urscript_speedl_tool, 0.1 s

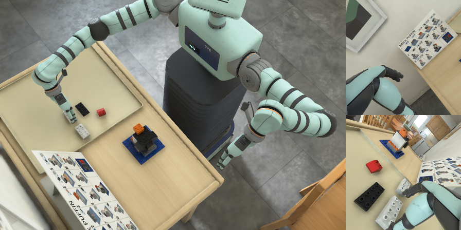R -336 1422 712, 0 100 0, 61 0 -79, 79, tips 12 -7 104, 17 83 106, 3 86 105. L 260 1105 418, 0 100 0, 72 0 69, 81, tips 13 10 103, 18 -89 104, 3 -90 105. Base. Camera 2324, 6 89 45, 100 -7 0

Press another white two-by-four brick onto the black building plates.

speedl(in_tool([0.000, 0.000, 0.000, 0.00, 0.00, 0.00]), a=5) # right
rq_move(3) # right
set_thumb([0.000, 0.000, 0.000]) # right
set_index([0.000, 0.000, 0.000]) # right
set_middle([0.000, 0.000, 0.000]) # right
speedl(in_tool([0.000, 0.000, 0.000, 0.00, 0.00, 0.00]), a=5) # left
rq_move(0) # left
set_thumb([0.000, 0.000, 0.000]) # left
set_index([0.000, 0.000, 0.000]) # left
set_middle([0.000, 0.000, 0.000]) # left
set_base([0.000, 0.000, 0.00])
